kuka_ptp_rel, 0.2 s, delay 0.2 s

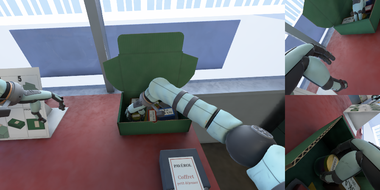R joints 90 16 -56 54 111 -73 -35, 602 113 834, 19 4 -98, -17 99 0, 33, tips 13 14 104, 18 61 105, 3 59 105. L joints 92 115 -76 121 117 -55 23, 475 372 967, 0 0 -100, -94 35 0, 53, tips 13 -7 104, 18 -72 105, 3 -72 105. Torso joints 154. Base. Head 8 24. Camera 217 15 1277, 78 13 -62, 13 -99 -3

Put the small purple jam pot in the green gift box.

R: PTP_REL {A1 0.01, A2 -0.03, A3 0.02, A4 -0.09, A5 0.03, A6 -0.02, A7 -0.06}
R: GRIP(37.6)
R: SET_thumb({thumb_x 0.0, thumb_y -13.9, thumb_z 2.0})
R: SET_index({index_x 0.1, index_y 8.5, index_z 1.2})
R: SET_middle({middle_x -0.1, middle_y 7.4, middle_z 1.9})
L: PTP_REL {A1 0.00, A2 -0.05, A3 0.01, A4 -0.04, A5 0.00, A6 -0.02, A7 0.02}
